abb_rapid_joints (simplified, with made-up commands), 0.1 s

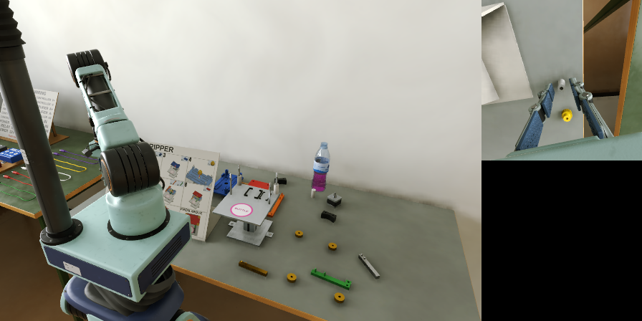R joints -57 57 -8 80 10 44 36, 382 464 45, -1 0 -100, -18 98 0, 36. Torso joints 372. Base. Camera -459 -486 743, 81 35 -46, 40 -92 0
MoveAbsJ [-57.4,56.9,-7.6,80.0,9.8,44.1,35.7], v10, fine, tool0;
g_MoveTo 35.8;
Set_torso [372.4];
Set_base [0.0,0.0,0.0];

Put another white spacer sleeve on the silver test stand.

MoveAbsJ [-57.3,57.7,-7.5,80.0,9.8,43.1,35.7], v80, fine, tool0;
Set_base [-0.1,0.0,0.0];
